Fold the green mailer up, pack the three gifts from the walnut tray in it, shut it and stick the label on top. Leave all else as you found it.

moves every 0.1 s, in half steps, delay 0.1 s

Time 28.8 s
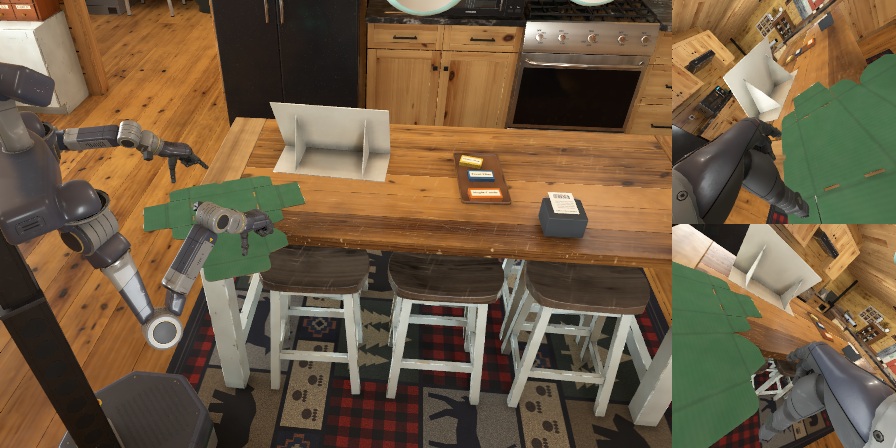C539 R436766565514598516563479575072t515487623i515606624m506543575r490540566l478539560e381771490 L372766655520598508409521465072t515513623i515394624m506456574r490460567l479461560e265734664

B493571448
B493570449
B493569450
B493569451
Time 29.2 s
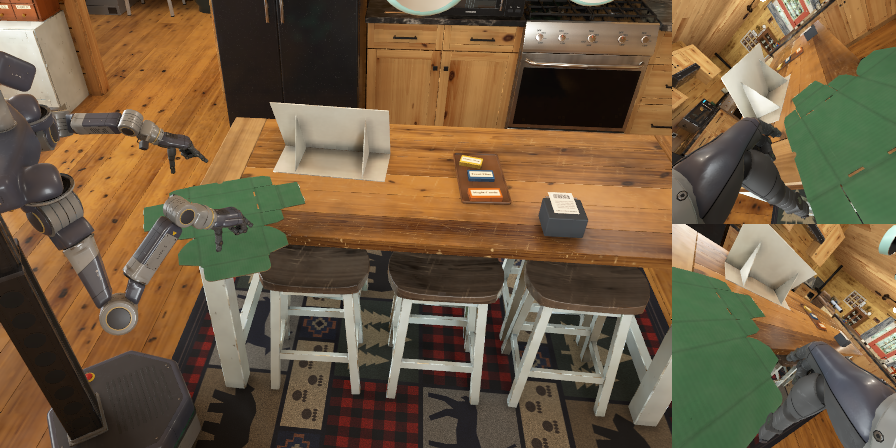C539 R418766569516598513574479564072t515487623i515606624m506543575r490540566l478539560e352771503 L369766668521598504404521480072t515513623i515394624m506456574r490460567l479461560e265734693

B493567451
B494565452
B495564453
B495562455
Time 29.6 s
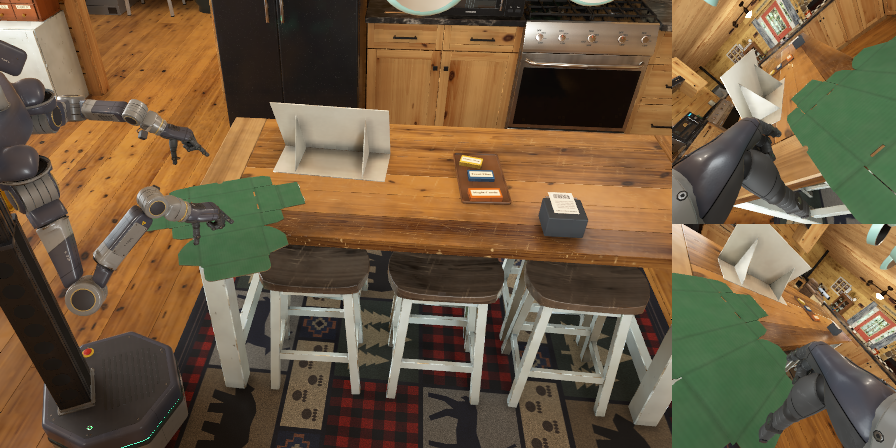C539 R404767576517598510581480555072t515487623i515606624m506543575r490540566l478539560e333771515 L369767680521598501403521492072t515513623i515394624m506456574r490460567l479461560e267734713

B494560457
B494557458
B494555460
B494552462
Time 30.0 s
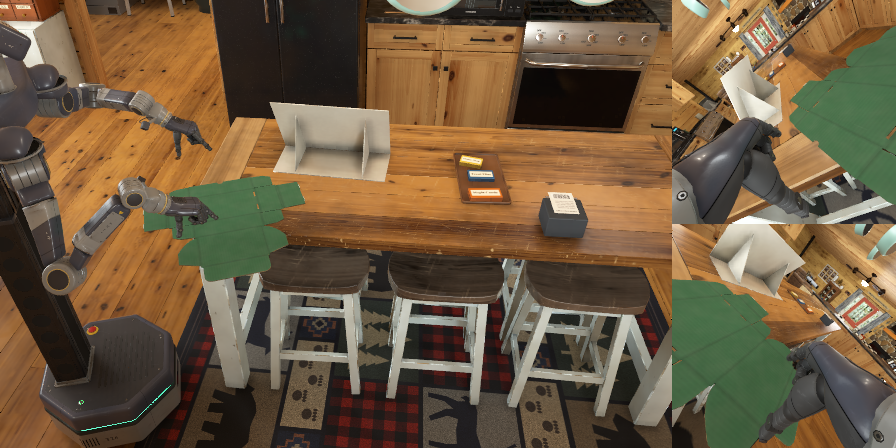C539 R391766581519598509588479543072t515487623i515606624m506543575r490540566l478539560e310772532 L370766689521598499403521506072t515513623i515394624m506456574r490460567l479461560e275734738

B494550464
B495547466
B495544468
B496541471
